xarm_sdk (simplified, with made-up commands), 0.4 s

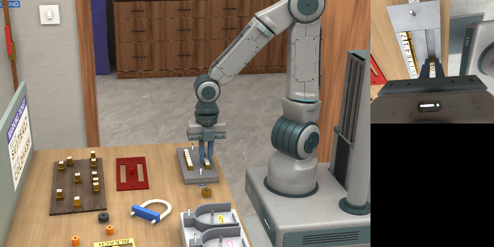R 315 -51 39, 0 0 -100, -100 2 0, 12. Base. Camera 578 1313 737, -13 -91 -39, -99 14 0
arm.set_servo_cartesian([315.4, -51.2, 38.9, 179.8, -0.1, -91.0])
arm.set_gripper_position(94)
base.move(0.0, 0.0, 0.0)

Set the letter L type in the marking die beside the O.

arm.set_servo_cartesian([315.5, -50.2, 36.8, 179.8, -0.1, -91.0])
arm.set_gripper_position(209)
